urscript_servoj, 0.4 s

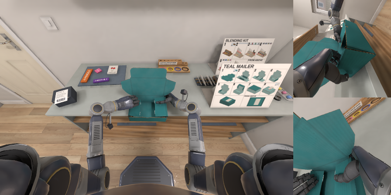R joints 15 6 -7 95 52 -60 31, 521 -85 61, 14 93 -35, 94 -24 -26, 68, tips 15 5 124, 21 88 125, 4 89 125, -13 88 121, -27 90 109. L joints 4 4 5 103 59 -74 -105, 484 95 52, 65 -22 -73, -2 95 -31, 52, tips 15 -16 124, 21 -83 126, 4 -82 125, -12 -78 122, -28 -81 109. Torso joints 553. Base. Head 0 52. Camera 107 0 607, 61 0 -79, 0 -100 0
servoj([0.2584, 0.1082, -0.1247, 1.6576, 0.9138, -1.0496, 0.5458]) # right
rq_move(74) # right
set_thumb([0.015, 0.005, 0.124]) # right
set_index([0.021, 0.088, 0.125]) # right
set_middle([0.004, 0.089, 0.125]) # right
set_ring([-0.013, 0.088, 0.121]) # right
set_little([-0.027, 0.090, 0.109]) # right
servoj([0.0622, 0.0640, 0.0950, 1.7983, 1.0244, -1.2922, -1.8304]) # left
rq_move(118) # left
set_thumb([0.015, -0.016, 0.124]) # left
set_index([0.021, -0.083, 0.126]) # left
set_middle([0.004, -0.082, 0.125]) # left
set_ring([-0.012, -0.078, 0.122]) # left
set_little([-0.028, -0.081, 0.109]) # left
set_torso([0.553])
set_base([0.000, 0.000, 0.0000])
set_head([-0.0007, 0.9083])

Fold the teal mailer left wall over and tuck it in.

servoj([0.2572, 0.1089, -0.1260, 1.6580, 0.9104, -1.0485, 0.5452]) # right
set_thumb([0.013, 0.006, 0.124]) # right
set_index([0.021, 0.087, 0.125]) # right
set_ring([-0.013, 0.089, 0.121]) # right
servoj([0.0286, 0.0490, 0.0568, 1.8427, 0.8037, -1.2607, -1.8028]) # left
rq_move(154) # left
set_thumb([0.015, -0.024, 0.123]) # left
set_index([0.021, -0.076, 0.125]) # left
set_middle([0.004, -0.078, 0.125]) # left
set_ring([-0.012, -0.074, 0.122]) # left
set_little([-0.028, -0.075, 0.109]) # left
set_head([-0.0017, 0.9069])
